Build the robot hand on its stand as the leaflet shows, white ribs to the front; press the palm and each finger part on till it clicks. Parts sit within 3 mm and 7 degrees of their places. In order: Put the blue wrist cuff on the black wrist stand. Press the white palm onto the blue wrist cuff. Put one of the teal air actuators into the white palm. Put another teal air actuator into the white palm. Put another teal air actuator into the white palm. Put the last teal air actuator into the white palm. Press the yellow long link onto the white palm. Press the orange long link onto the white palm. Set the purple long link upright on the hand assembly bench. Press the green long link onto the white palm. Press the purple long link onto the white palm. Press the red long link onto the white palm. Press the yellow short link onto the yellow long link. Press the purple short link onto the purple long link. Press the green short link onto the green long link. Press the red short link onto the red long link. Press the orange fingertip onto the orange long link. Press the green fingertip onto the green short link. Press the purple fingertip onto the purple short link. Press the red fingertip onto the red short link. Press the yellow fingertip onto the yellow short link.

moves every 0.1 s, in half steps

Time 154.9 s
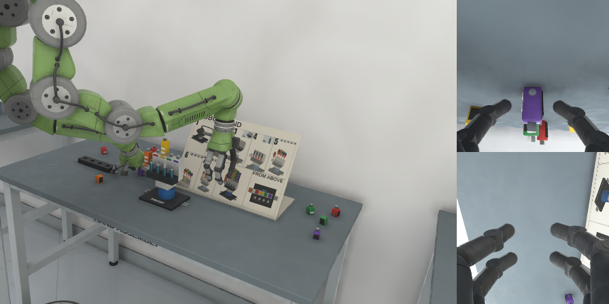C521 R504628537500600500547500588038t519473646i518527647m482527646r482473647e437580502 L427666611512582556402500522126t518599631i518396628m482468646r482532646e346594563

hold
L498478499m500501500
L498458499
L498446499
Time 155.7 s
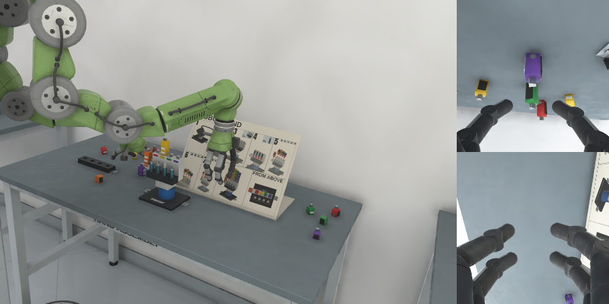C521 R504628537500600500547500588038t519473646i518527647m482527646r482473647e437580502 L427651611513582556402500522126t518599631i518396628m482469646r482531646e344592562

hold
hold
hold
L496482505t500471515i500535518m500502500r500498500
L491466514t500462515i500541518
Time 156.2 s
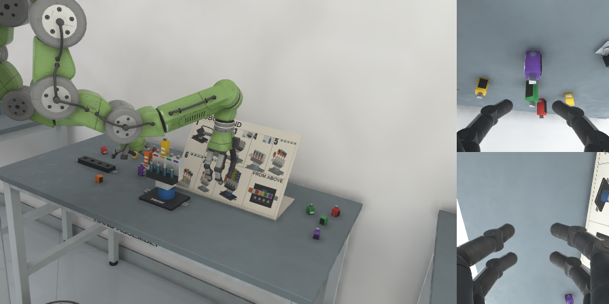C521 R504628537500600500547500588038t519473646i518527647m482527646r482473647e437580502 L427650612512582556402500522126t518594634i518402633m482469646r482531646e344591562

L485466533498496499500t500466512i500536514
L480478548496486501500t500480503i500519503
L484492549489462501500t500488501i500514501
L490500543481436500500t500490500i500513500
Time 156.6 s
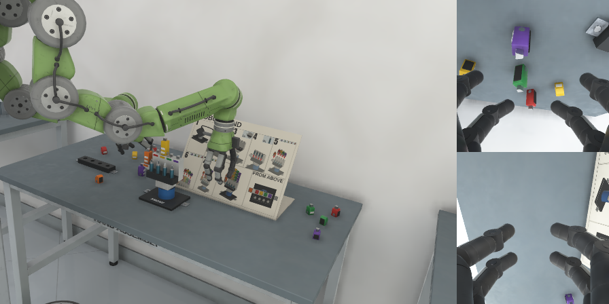C521 R504628537500600500547500588038t519473646i518527647m482527646r482473647e437580502 L424645620506584554400501510101t518557646i518440646m482471646r482530646e347590563

L498502539475418498500t500488500i500513500
L502504540475408494500t500486500i500513500
L507504542474406489500t500486500i500513500
L514504540475406486500t500488500i500513500
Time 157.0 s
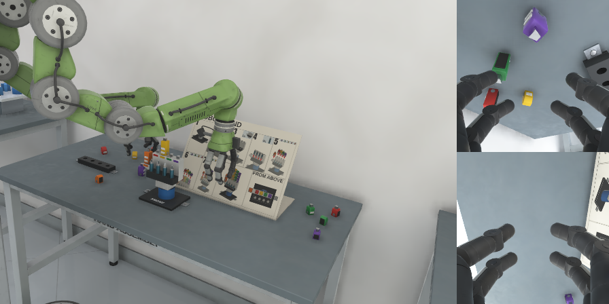C521 R504628537500600500547500588038t519473646i518527647m482527646r482473647e437580502 L424647628482592533413501450069t518541646i518456646m482471646r482530646e366585573

L522504537479406481500t500488500i500512500
L526504531482404477500t500495500i500511500
L527504526485406474500t500495500i500505500
L531504521490406474500i500505500
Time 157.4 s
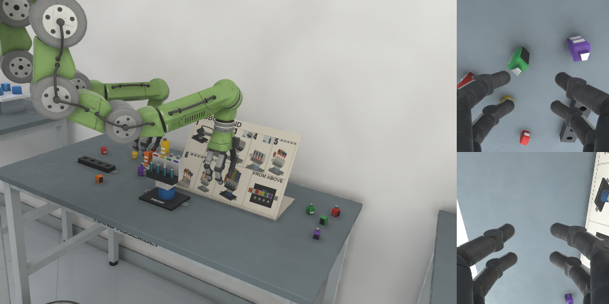C521 R504628537500600500547500588038t519473646i518527647m482527646r482473647e437580502 L429648634482598507464500407047t518531646i518468646m482471646r482530646e377577585

L530504518496410473500t500493499i500508499m500510498r500490498e506492527
L528504517500416473500t500499500i500502500m500501500r500499500e495502515
L523504514502438480500e495504509
L518500510502462488500m500495501e502500507
